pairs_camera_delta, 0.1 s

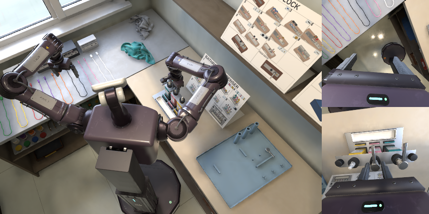R 97 -116 1491, 6 52 85, -52 -71 47, 34. L -541 -186 1333, 6 52 85, 99 8 -12, 110. Base. Camera 2190, -6 -51 -86

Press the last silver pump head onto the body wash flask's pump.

R: position x=+0 y=-2 z=-4 rotation rx=+0.1 ry=+0.0 rz=+0.0 | L: position x=+0 y=+0 z=+0 | base forward=+0 left=+0 turn_left=+0.0
